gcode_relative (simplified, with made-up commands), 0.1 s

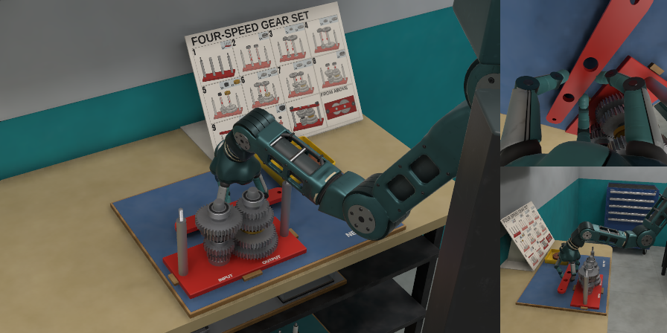R 415 371 39, 0 0 -100, -85 -52 0, 43, tips 0 -34 152, 24 14 151, -24 14 151. Base. Camera -778 336 989, 82 0 -58, 2 -100 2

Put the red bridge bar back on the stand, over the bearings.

G91 G1 X-2.2 Y0.0 Z10.4 A0.0 B0.0 C0.0 S28.9
